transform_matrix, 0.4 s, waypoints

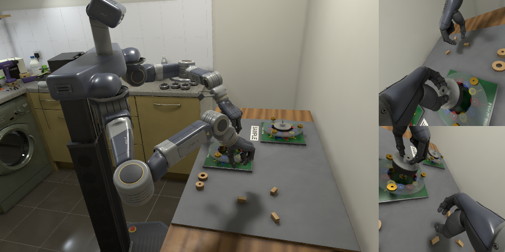R 504 -217 135, 0 0 -100, 87 49 0, 26, tips 15 26 124, 24 67 125, 6 68 125, -10 40 66, -21 39 59. L 505 3 145, 0 0 -100, -64 76 0, 18, tips 15 -31 124, 25 -64 125, 6 -64 125, -10 -43 56, -22 -41 51. Base. Camera 345 -1016 707, -1 89 -45, 100 -2 -6
right matrix: -0.494 0.870 -0.002 0.504 0.870 0.494 0.005 -0.217 0.005 0.001 -1.000 0.135; gripper: 0.026; thumb: 0.015 0.026 0.124; index: 0.024 0.067 0.125; middle: 0.006 0.068 0.125; ring: -0.010 0.040 0.066; little: -0.021 0.039 0.059
left matrix: -0.764 -0.645 0.000 0.505 -0.645 0.764 0.000 0.003 -0.001 0.000 -1.000 0.145; gripper: 0.018; thumb: 0.015 -0.031 0.124; index: 0.025 -0.064 0.125; middle: 0.006 -0.064 0.125; ring: -0.010 -0.043 0.056; little: -0.022 -0.041 0.051
base: 0.000 0.000 0.000

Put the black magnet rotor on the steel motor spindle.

right matrix: -0.491 0.871 -0.001 0.503 0.871 0.491 -0.004 -0.218 -0.003 -0.003 -1.000 0.135; ring: -0.010 0.040 0.065; little: -0.020 0.039 0.059
left matrix: -0.769 -0.639 0.003 0.503 -0.639 0.769 -0.001 0.005 -0.002 -0.002 -1.000 0.139; gripper: 0.004; thumb: 0.020 -0.066 0.107; index: 0.021 -0.045 0.118; middle: 0.005 -0.045 0.116; little: -0.021 -0.040 0.052
base: 0.000 0.000 -0.001
